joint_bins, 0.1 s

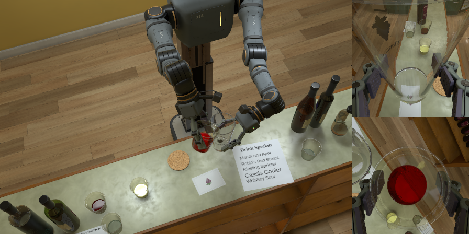R joints 94 5 43 12 -104 -59, 737 -234 1537, 54 15 -83, 75 -54 39, 76. L joints 68 -17 44 55 -79 118, 683 -161 1393, 14 -93 -35, -99 -15 0, 70. Torso joints 942. Camera 1261 -418 2504, -54 10 -83, 30 95 -8

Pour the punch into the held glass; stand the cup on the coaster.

121 125 142 122 127 124 180 128 128 128 128 128 128 141 128
